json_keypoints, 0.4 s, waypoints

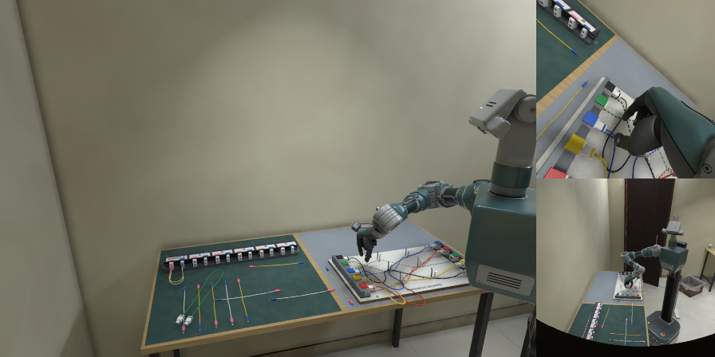R 435 -173 98, 0 0 -100, 74 -68 0, 13, tips 15 27 124, 15 67 125, 7 43 74, -10 40 66, -22 39 60. Base. Camera 89 929 745, 55 -78 -29, -82 -57 -2
{"arm": {"points": [435.4, -173.1, 217.9, 423.3, -162.1, 97.9, 447.4, -184.2, 97.8], "thumb": [14.7, 27.2, 124.3], "index": [14.8, 66.7, 125.1], "middle": [6.6, 43.3, 73.7], "ring": [-10.2, 40.5, 65.9], "little": [-21.6, 38.9, 59.6]}, "base": [0.0, 0.0, 0.000]}

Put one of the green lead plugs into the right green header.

{"arm": {"points": [435.8, -173.6, 252.8, 423.5, -162.7, 132.9, 447.5, -184.7, 132.8], "thumb": [14.9, 26.8, 124.1], "index": [14.7, 66.3, 124.9], "middle": [6.5, 43.3, 73.8], "ring": [-10.3, 40.6, 65.5], "little": [-20.8, 39.2, 58.9]}, "base": [0.0, -0.1, 0.000]}
